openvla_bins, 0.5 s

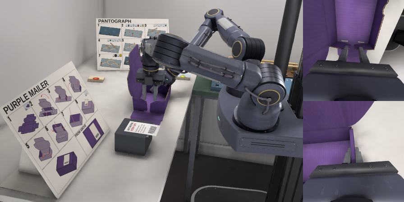R 8 -60 1682, -66 62 42, 18 -41 89, 10. L -7 -16 1467, -3 88 47, 98 11 -15, 33. Base. Camera 677, 4 -91 -42

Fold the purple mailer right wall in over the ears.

128 123 126 128 128 128 21 128 128 128 128 128 128 77 128 128 128
